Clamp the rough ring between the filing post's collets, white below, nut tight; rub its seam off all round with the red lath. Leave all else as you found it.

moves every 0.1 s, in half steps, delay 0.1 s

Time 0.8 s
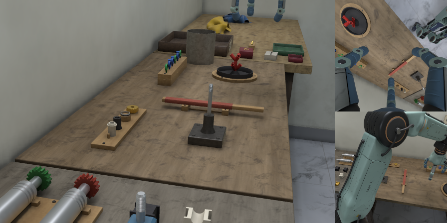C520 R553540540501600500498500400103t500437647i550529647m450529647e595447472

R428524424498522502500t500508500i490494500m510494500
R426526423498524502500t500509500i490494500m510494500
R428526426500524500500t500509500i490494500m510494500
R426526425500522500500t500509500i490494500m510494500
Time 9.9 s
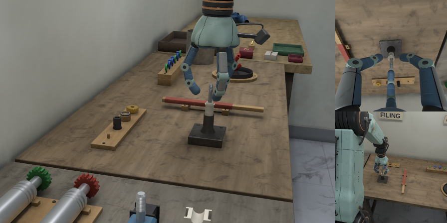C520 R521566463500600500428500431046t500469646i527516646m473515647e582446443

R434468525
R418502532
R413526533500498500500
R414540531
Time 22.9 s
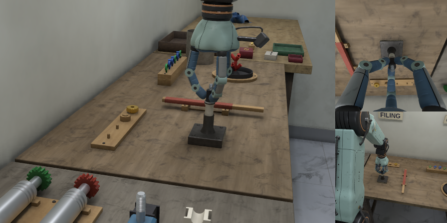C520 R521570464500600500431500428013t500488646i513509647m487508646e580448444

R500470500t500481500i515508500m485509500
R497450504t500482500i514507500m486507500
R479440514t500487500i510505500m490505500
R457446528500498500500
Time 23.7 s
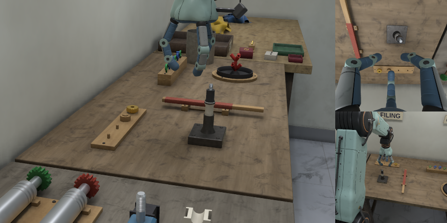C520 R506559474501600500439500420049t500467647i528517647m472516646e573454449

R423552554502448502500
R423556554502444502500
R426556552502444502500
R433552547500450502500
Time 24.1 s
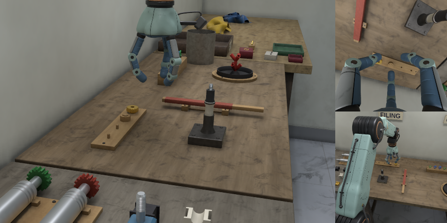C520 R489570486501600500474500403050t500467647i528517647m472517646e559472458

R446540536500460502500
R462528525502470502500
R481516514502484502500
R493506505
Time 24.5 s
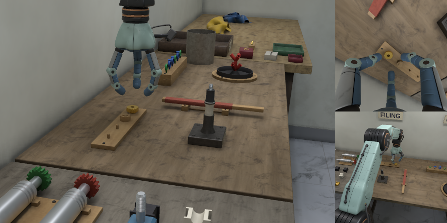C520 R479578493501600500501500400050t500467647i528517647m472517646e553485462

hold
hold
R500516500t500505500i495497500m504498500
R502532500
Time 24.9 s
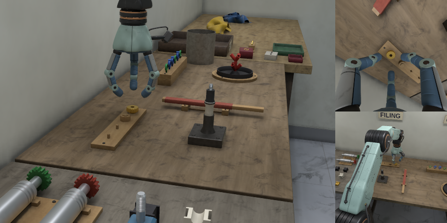C520 R478579494500600500501500400048t500468647i528516647m472516646e552485462

R502538500t500505500i495497500m504498500
R500538500t500505500i495497500m504498500
R500530500t500505500i495497500m504498500
R500522500t500505500i495497500m504498500
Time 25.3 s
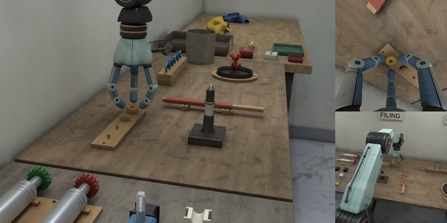C520 R478587494500600500501500400034t500475647i521513647m477514646e551489463

R500512500t500505500i495497500m504497500
R500506500t500505500i495497499
R500502500t500505500i495497499m504497500
Rt500499500i499499500m504498500
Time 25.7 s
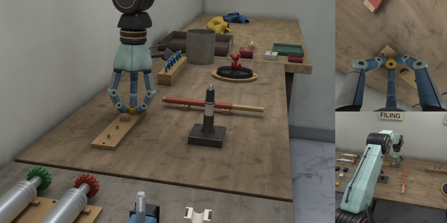C520 R478589494500600500501500400025t500480647i517510647m481511646e550490463

Rt500501500m501500500
R500498500t500505498i494496497m505497498
R500482500t500510496i489493494m509495495
R502460498500498500500
R512434492500492500500i490494495
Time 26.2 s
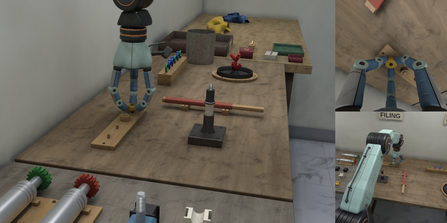C520 R478586494500600500502500400022t500481647i516510646m483510646e551489463

R524418485500482500500
R545418469500466500500m509495496
R565432454500450500500i490493495
R575440444500442500500t500509496i489492494m510494495
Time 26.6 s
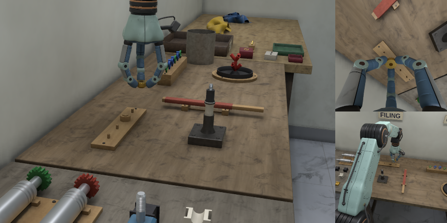C520 R486570489500600500520500402022t500481646i516510646m483510646e557475459

R580446441500440500500t500511495i487492493m512493494
R582452439500438498500
R584458440500438498500
R582470439500442498500i487491493
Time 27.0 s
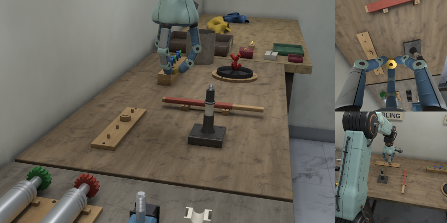C520 R505558474499600501566501425022t500482646i516510646m483510646e575452448

R579484443498446498500
R565496454498458498500
R544500466498470500500
R524502483
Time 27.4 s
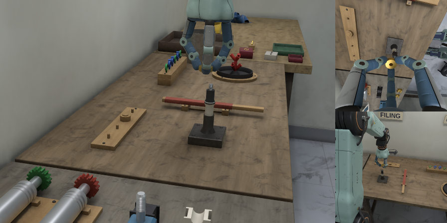C520 R518556465500600500585500447022t500481646i516510646m483510646e585445443

R507500495500496498500t500507497i491494495m508495496
R500500500
hold
R500504500i491494496
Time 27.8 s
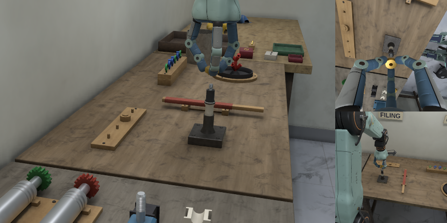C520 R520556463500600500587500451022t500481646i516510646m482510646e587443441

R500514500
R500524500
R500526500
R500522500
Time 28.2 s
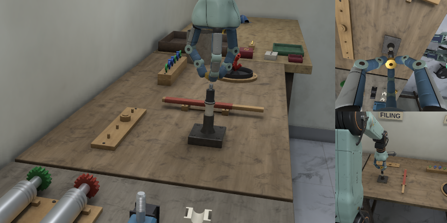C520 R520561463501600500587500451022t500481646i516510646m482510646e585445442

R500518500
R500516500
R500510500
Rt500508497i490493495m509495496
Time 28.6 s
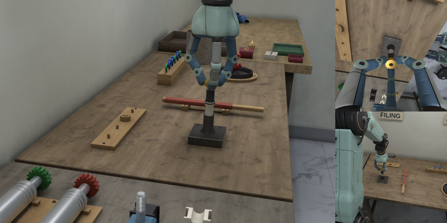C520 R520563463500600500587500451022t500481646i516510646m483510646e583446442

Rt500509496i489492494m510494495
Rt500510496i487491493m511494495
R500504500500504500500t500511496m512493495
R498504500500522500500m512493494
R500504500500548500500
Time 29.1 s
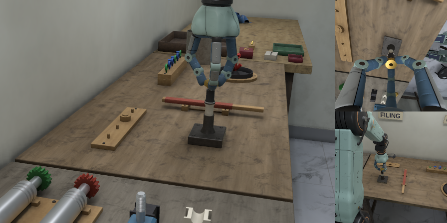C520 R520563463500600500584500445021t500482646i516509646m483510646e583446442

R500504500500580500500
R500504500498606500500
R500504500498616500500
R498504500500620498500
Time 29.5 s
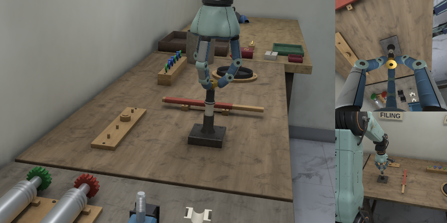C520 R520563463500600500529500404021t500482646i516509646m483511645e583446443

R498504500500622498500
R498504500500620500500t500511495i486493493m511492495
R500504500500618500500
R500504500500618500500
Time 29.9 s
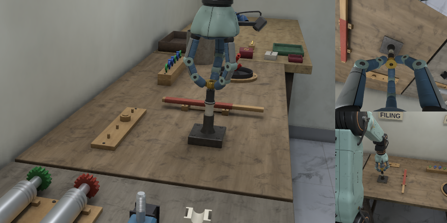C520 R520563463500600500444500417021t500482646i516509646m484510646e583446442

R498504500498618500500
R498504500498620500500
R498504502500620498500
R498504502500620498500
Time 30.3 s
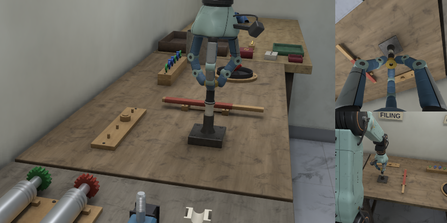C520 R520564463500600500401500490021t500482646i516509646m484510646e583446442

R500504502500620500500
R500504502500620500500
R500504502500618500500
R500504502500620500500
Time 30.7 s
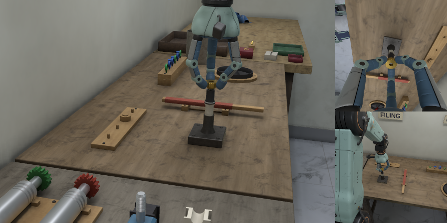C520 R520564463500600500428500570021t500481646i516509646m483510646e583446442

R500504502500620500500i485493493m510492495
R500504502500620500500
R500504500500622500500
R500504500498618498500
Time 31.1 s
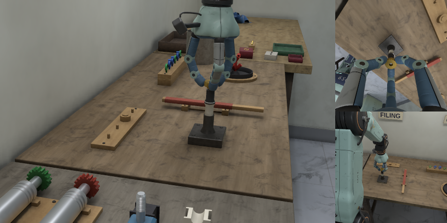C520 R520564463500600500498500600021t500481646i516509646m483510646e583446442

R502504500498618498500
R502504500500620498500
R502504500500620500500
R500504500500620500500
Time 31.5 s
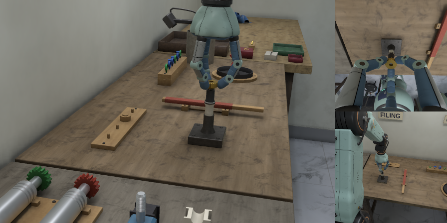C520 R520564463500600500582500557021t500482646i516510646m483510646e583446443

R500504500500620498500
R500504500500612498500
R500504498500570500500
R500504498500526500500
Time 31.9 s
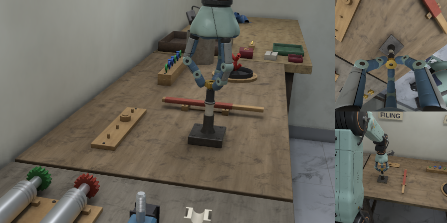C520 R520564463500600500600500491021t500482646i515510646m483510646e583446443

hold
hold
R500500500
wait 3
R500500500
hold
Rt501511495i487491493m512493494
hold
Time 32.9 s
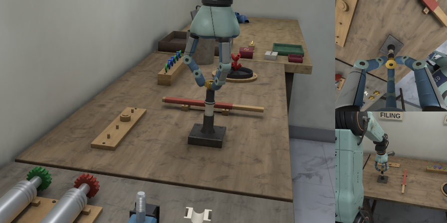C520 R520564463500600500599500486022t500482646i516510646m483510646e583446443

Rt501510495i487492493m511493494
R500502500500494500500t500505498i494496497m505496497
R500504498500486500500t500499500i500501500m499500500
R500504498500454500500t500498500i502501500m498501500
R500504498500414500500t500496500i504502500m497503500
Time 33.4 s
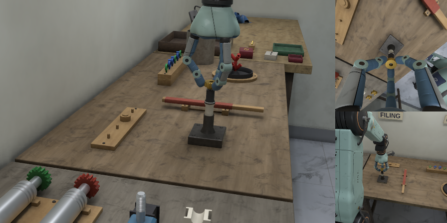C520 R520564463500600500600500494024t500480647i516511646m481510646e583446442

R500502500500388500500t500497500m497503500
R500500500500380502500m499501500
R500500500500378502500t500498500i502501500
R500500500500380500500
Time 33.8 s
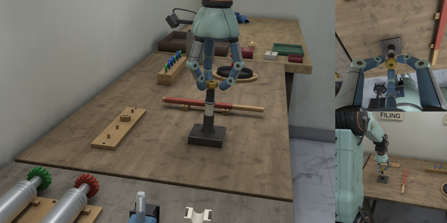C520 R520564463500600500572500569031t500477647i520512646m479512646e583446443

R500500500500380500500m499500500
R500500500500378502500i501500500
R500500500500380502500m499501501
R500500500500378500500
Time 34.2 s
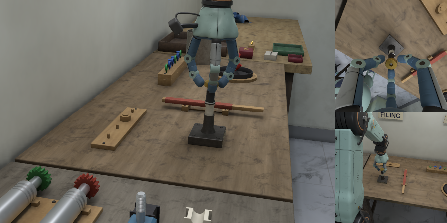C520 R520564463500600500491500600033t500475647i521513646m478512646e583446443

R500500500500380500500
R500500502500380502500
R500500502500380502500
R500500500500380500500
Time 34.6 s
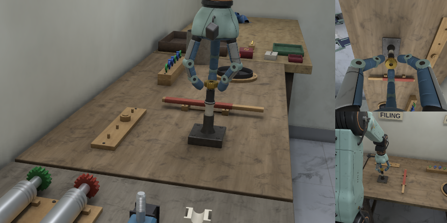C520 R520564463500600500416500554034t500475647i521513646m478513647e583446443

R500500498500380500500
R500500500500380500500
R500500500502382502500
R500500500500380502500
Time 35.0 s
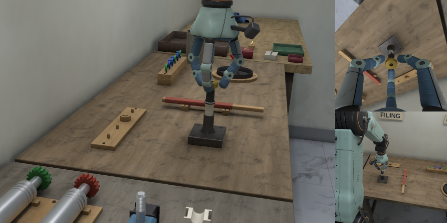C520 R520564463500600500409500458034t500475647i521513646m478513647e583446443

R500500500500380500500
R500500500500380500500
R498500500500382500500
R500500500502382502500
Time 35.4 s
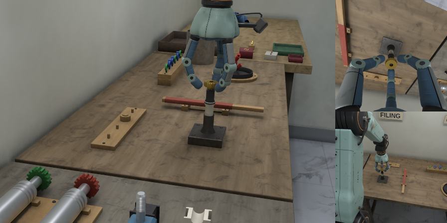C520 R520564463500600500466500406034t500475647i521513646m478513647e583446443

R500500500500380502500
R500500500500378500500
R500500500500378500500
R500500500500380502500
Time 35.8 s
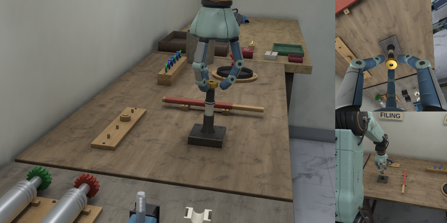C520 R520564463501600500561500421034t500475647i521513646m478513647e583446443

R500500500500410502500
R500500500502458500500
hold
R500500500500500500500
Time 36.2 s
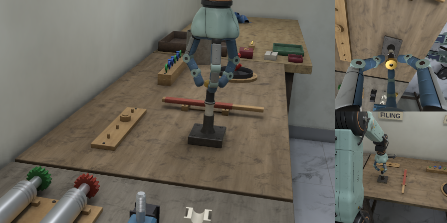C520 R520564463500600501587500451034t500475647i521513646m478513647e583446442

hold
Rt500501500i500499500m502499500
Rt500505500i496497500m505497500
R500500500500502500500
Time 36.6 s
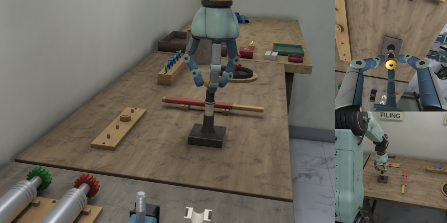C520 R520564463500600500587500451031t500477647i521512646m480512647e583446443

R500500500500508500500t500505500i496498500m505497500
R500500500500516500500t500505500i496498500m505497500
R500500500500546500500t500501499i498499499m503498498
R500500500500588500500t500505498i493496497m508495496
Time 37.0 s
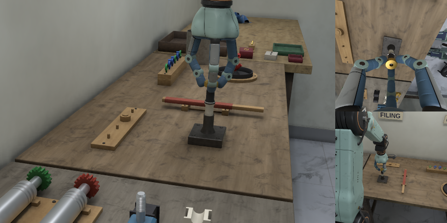C520 R520564463500600500578500437024t500480647i518510647m483511648e583446443

R500502500500614500500t500509496i488494494m512492493
R500500500500618500500t500511495i486493493m513490492
R500500500500620498500
R500500500498620498500i486494493
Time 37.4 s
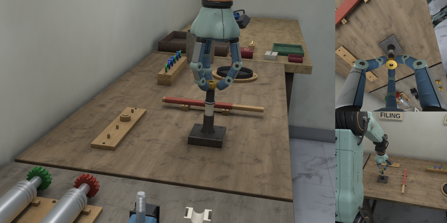C520 R520564463500600500514500401022t500481646i517509646m484510646e583446443

R500500500500622500500m512491493
R500500500500622500500
R500498500500620500500
R500500500500620500500
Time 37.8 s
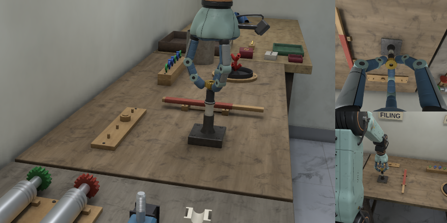C520 R520564463500600500431500427022t500481646i517509646m484510646e583446443

R500500500500622500500
R500498500498620500500
R500500500498620500500
R500500500500620498500
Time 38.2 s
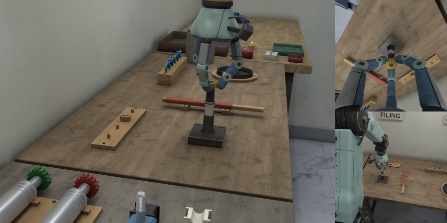C520 R520564463500600500402500519022t500481646i517509646m484510646e583446443

R500498500500622498500
R500500500500620500500i486495493m511490493
R500500500500622500500
R500498500500620500500
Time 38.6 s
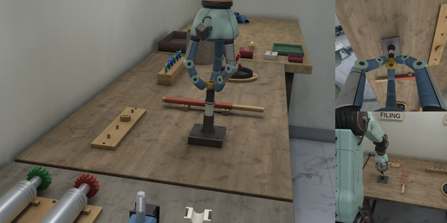C520 R520565463500600500455500589022t500481646i517509646m484509646e583446443

R500500500500620500500
R500500500500620500500
R500498500500620500500
R500500500500620500500
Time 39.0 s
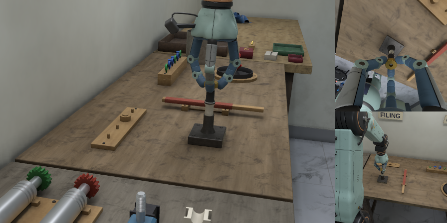C520 R520565463500600500541500591022t500481646i516509646m483509646e583446443

R500500500500620500500
R500498500500622498500i488494494m513491493
R500498500500620498500
R500500500500618500500
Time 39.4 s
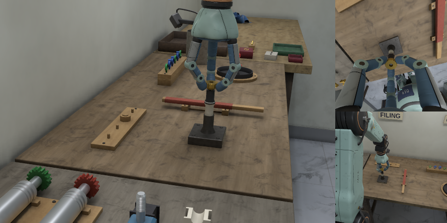C520 R520565463500600500594500535022t500481646i516510646m483509646e583446443

R500500500500588500500
R500498500500542500500
Rt500509496i490495495m511492495
Rt500507497i492496497m508493496
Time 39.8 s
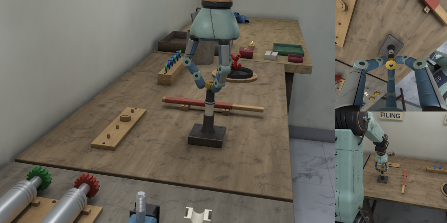C520 R520565463500600500599500485022t500481646i516509646m483510646e583446443

hold
hold
R500500500500490500500t500505498i494497497m506495497
R500500500500474500500t500501499i498499499m502499499
R500500500500438500500t500499500i501500500m499501500
